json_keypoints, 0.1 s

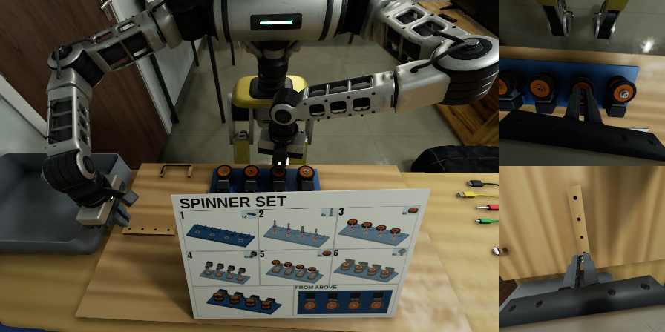R 468 -378 71, 0 0 -100, 100 7 0, 9. L 301 18 82, 0 -1 -100, 17 99 -1, 9. Base. Camera 701 -24 593, -62 -6 -78, -5 100 -4
{"right": {"points": [467.5, -377.8, 191.5, 453.6, -379.3, 71.5, 482.1, -377.3, 71.5]}, "left": {"points": [300.6, 19.9, 202.1, 303.4, 32.6, 81.9, 298.5, 4.1, 82.3]}, "base": [0.0, 0.0, 0.000]}

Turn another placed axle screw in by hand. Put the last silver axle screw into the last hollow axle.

{"right": {"points": [454.7, -365.4, 205.8, 445.5, -368.5, 85.8, 464.8, -363.1, 85.9]}, "left": {"points": [300.6, 20.0, 202.1, 309.6, 28.7, 82.0, 292.5, 7.8, 82.2]}}
